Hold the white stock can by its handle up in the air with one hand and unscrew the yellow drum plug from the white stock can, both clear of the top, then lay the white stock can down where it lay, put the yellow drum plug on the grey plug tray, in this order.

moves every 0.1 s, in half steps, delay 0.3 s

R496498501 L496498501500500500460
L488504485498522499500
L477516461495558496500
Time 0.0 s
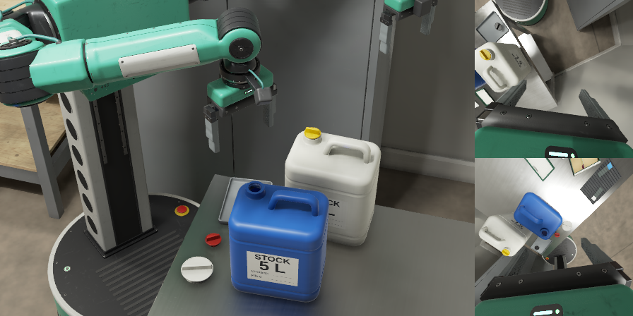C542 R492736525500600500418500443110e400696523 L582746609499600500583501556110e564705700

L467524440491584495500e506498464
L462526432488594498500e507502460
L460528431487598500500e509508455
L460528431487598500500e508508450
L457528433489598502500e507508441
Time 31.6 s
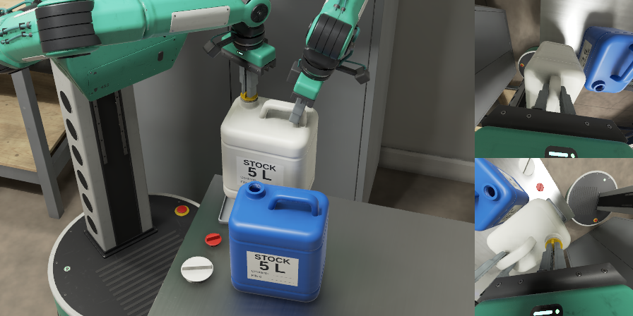C542 R496759586500600500414500552004e419686538 L520764569472596510466500406022e563708653

R497496501500380500500
R497498501500382500500e508540484
R497498501501382498500
R496498501500380500500
R496498501500380500500e508536490
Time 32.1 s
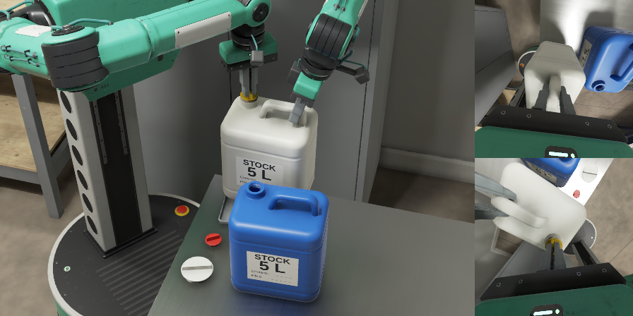C542 R496759586500600500416500445004e421698533 L520764569472596510466500406022e563708653

R497498501500380500500
R497496501500388500540
R496498501500430500500
R496498501500476500500
hold
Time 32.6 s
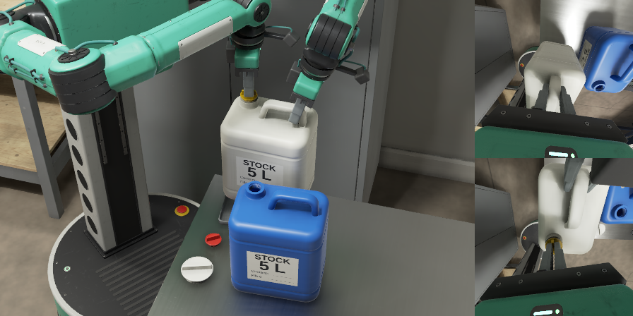C542 R496759586500600500501500400004e423706530 L520764569472596510466500406022e563708653

hold
hold
R497500501500550500500e497484503
R497500501500600500500
R496498501498618499500
R496498501500618500500e492466510
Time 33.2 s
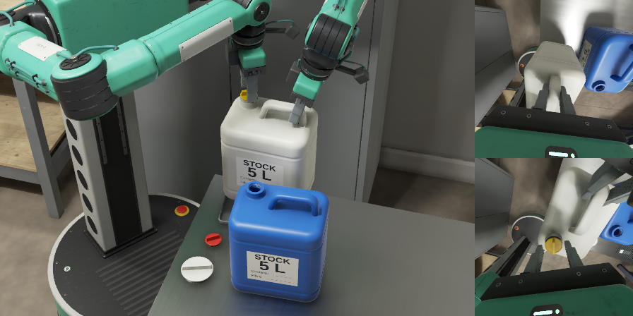C542 R496758586500600500517500401044e423707530 L520764569473596510466500406022e563708653

R496498499500620500500
R498498499500620500500
R497498501500618500500
R497498501500618500500e494462517
R496498501500620500500
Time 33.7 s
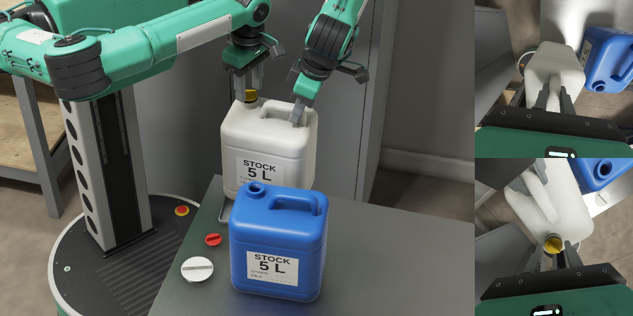C542 R496759586500600500420500441044e421698533 L520764569473596510466500406022e563708653

R496498501500620500500
R496498501500618500500e494460523
R497498501498618499488
R497498501498620499500
R497498501500612500467e497460528
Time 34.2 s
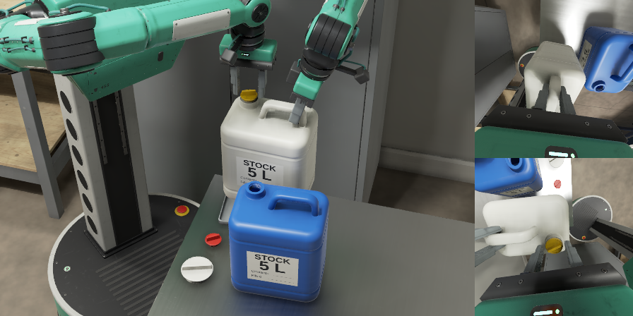C542 R496759586500600500411500546044e419686538 L520764569473596510466500406022e563708653

R496496499500568500500
R496496499500524500500
hold
R498498499501492498500
R497496501499450497500
